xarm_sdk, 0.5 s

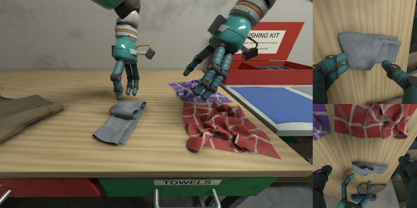R 484 -100 945, 0 50 -86, -100 -1 0, 125, tips 0 -72 145, 12 70 147, -12 70 146. L 511 95 893, -31 7 -95, -93 19 32, 64, tips 0 41 145, 12 -40 147, -12 -40 147. Base. Head 0 33. Camera 197 0 1054, 84 0 -54, 0 -100 0
right.set_servo_cartesian([483.5, -99.7, 944.7, 179.9, 30.2, -89.6])
right.set_gripper_position(844)
right.move_thumb(0.0, -71.9, 145.2)
right.move_index(11.5, 70.4, 146.6)
right.move_middle(-11.5, 70.4, 146.3)
left.set_servo_cartesian([511.2, 94.9, 893.2, 161.2, 0.5, -101.8])
left.set_gripper_position(430)
left.move_thumb(0.0, 40.7, 145.5)
left.move_index(11.5, -40.4, 146.7)
left.move_middle(-11.5, -40.0, 146.6)
base.move(0.0, 0.0, 0.0)
head.move(0.0, 33.0)

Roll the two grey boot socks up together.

right.set_servo_cartesian([483.4, -99.6, 945.0, 180.0, 30.2, -89.6])
right.set_gripper_position(846)
right.move_thumb(0.0, -72.3, 145.1)
right.move_index(11.5, 70.1, 146.7)
right.move_middle(-11.5, 70.7, 146.2)
left.set_servo_cartesian([519.5, 94.4, 871.6, 160.3, 0.4, -102.2])
left.set_gripper_position(431)
left.move_thumb(0.0, 40.9, 145.5)
left.move_index(11.5, -40.8, 146.8)
left.move_middle(-11.5, -39.8, 147.0)
base.move(0.1, 0.0, 0.0)
